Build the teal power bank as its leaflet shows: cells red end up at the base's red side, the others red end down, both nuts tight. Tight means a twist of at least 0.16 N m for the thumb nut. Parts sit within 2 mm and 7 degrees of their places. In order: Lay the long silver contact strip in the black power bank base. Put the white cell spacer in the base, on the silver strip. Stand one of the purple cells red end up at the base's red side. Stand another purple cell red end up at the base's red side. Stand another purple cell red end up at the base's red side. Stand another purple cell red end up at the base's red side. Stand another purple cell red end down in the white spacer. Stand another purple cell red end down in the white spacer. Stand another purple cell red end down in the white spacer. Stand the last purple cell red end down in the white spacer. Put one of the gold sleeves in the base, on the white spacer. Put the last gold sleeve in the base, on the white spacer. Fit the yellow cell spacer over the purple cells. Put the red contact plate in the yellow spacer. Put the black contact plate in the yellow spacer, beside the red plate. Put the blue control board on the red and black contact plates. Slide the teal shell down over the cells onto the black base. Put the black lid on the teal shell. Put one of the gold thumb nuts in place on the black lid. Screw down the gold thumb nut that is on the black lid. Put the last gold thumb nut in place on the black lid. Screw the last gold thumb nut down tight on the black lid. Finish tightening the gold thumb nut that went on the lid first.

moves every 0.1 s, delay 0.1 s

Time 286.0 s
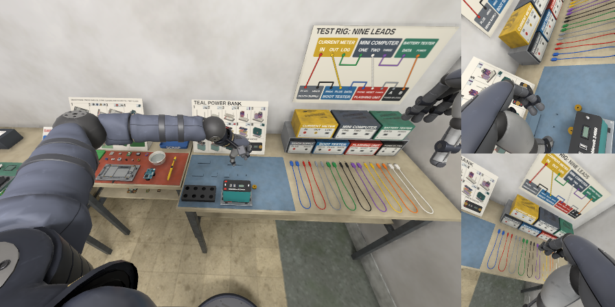C545 R578546305500600500534500594096t515488623i521606624m504606625r487607622l472604602e630532238 L508628365499600500424499435039t515481625i524427625m506426626r490460566l479461560e414564327

L501506506500518500500t500500499m500502500
L501509506500518500500t501494499i500503500m500503499r500500499l500500499e507501503
L501511507500519500500t500498500i500501500m500501500r501500500l500501500e508503503
L501513507500519500500t500494499i500503499m500503499r500500499l500500499e509507503
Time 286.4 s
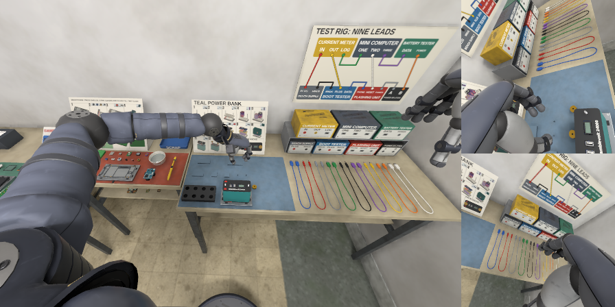C545 R578546305500600500534500594096t515488623i521606624m504606625r487607622l472604602e630532238 L508632368499600500409499458033t515478624i524430625m506429625r490460565l479461559e415564327

L502517507500518499500t500501500i500499500m500499500r500500501l500500501
L502526508500518499500i500498500
L502535508500517500500t500503501
L501541505500513500500
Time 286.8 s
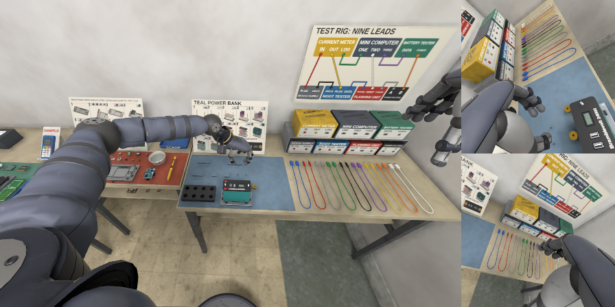C545 R578546305500600500534500594096t515488623i521606624m504606625r487607622l472604602e630532239 L509640372500600500401500483033t515477624i523429625m506429625r490460566l478461560e420569329

L501540503500509500500
L500531502
L500519501
L499509500501500500500
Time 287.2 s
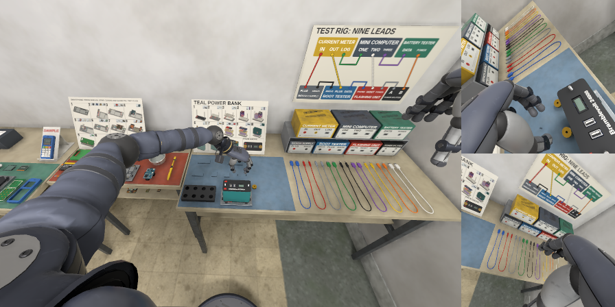C545 R578546305500600500534500594096t515488623i521606624m504606625r487607622l472604602e630532238 L509656373500600499400500494034t515478625i524429625m506429625r490460566l478461560e428581327

hold
hold
hold
L501506500e503500500
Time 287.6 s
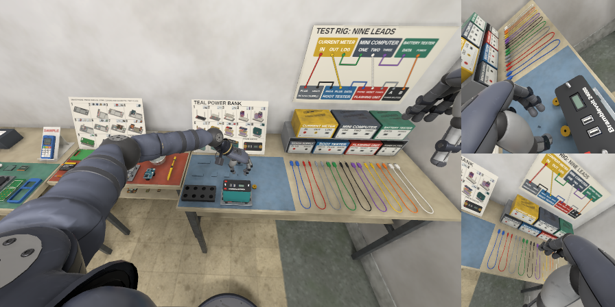C545 R578546305500600500534500594096t515488623i521606624m504606625r487607622l472604602e630532239 L509657373500600500400500494034t515478625i524429625m506429625r490460566l478461560e428582328

L501515499e506505499
L500527499e509514497
L500535500e513521495
L500538500e516523493
